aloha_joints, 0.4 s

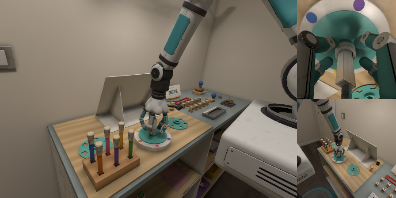R joints -5 29 127 7 23 -80, 469 46 70, 2 5 -100, 20 98 5, 48, tips 0 -32 146, 31 -10 146, 18 25 146, -19 26 147, -31 -10 147. Torso joints 779. Base. Camera 111 480 420, 64 -69 -35, -71 -70 8
[-0.082, 0.506, 2.219, 0.116, 0.396, -1.394, 0.30, 0.000, -0.032, 0.146, 0.031, -0.010, 0.146, 0.018, 0.025, 0.146, -0.019, 0.026, 0.147, -0.031, -0.010, 0.147, 0.779, 0.000, 0.000, 0.000]

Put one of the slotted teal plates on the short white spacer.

[-0.075, 0.309, 2.238, 0.080, 0.571, -1.343, 0.34, 0.000, -0.035, 0.147, 0.034, -0.011, 0.146, 0.020, 0.028, 0.146, -0.020, 0.028, 0.147, -0.033, -0.010, 0.147, 0.779, 0.000, 0.000, 0.000]
